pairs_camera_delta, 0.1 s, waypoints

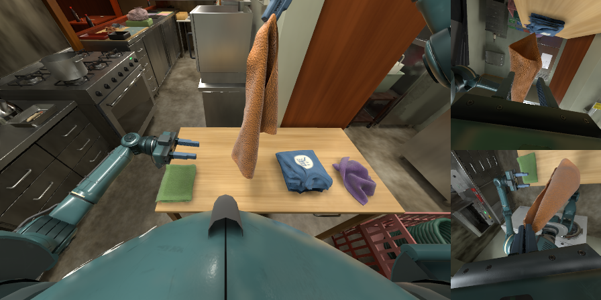R 83 -243 271, -52 76 38, 84 37 40, 2. L -108 0 522, 99 10 2, 6 -75 66, 46. Base. Head 0 49. Camera 1428, 0 -66 -75

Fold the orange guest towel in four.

R: position x=-7 y=+14 z=-6 rotation rx=+0.5 ry=-6.1 rz=-7.0 grip=-2 | L: position x=-3 y=+20 z=+4 rotation rx=+0.0 ry=+3.1 rz=+4.2 grip=-1 | base forward=+0 left=+0 turn_left=+0.0 | head pan=+0.8 tilt=-0.2
